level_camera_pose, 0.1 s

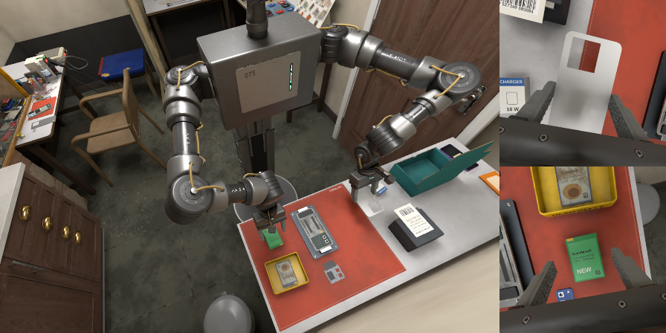R 9 865 304, 11 96 -28, -93 0 -36, 78. L 370 836 432, 11 95 -30, -93 0 -36, 75. Base. Camera 940, -7 81 58, 100 9 0
R502716326511596472407500464078 L593709358511595470407500464075 B500500500

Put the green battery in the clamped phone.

R502719326511596473407500464078 L593709358511595470407500464064
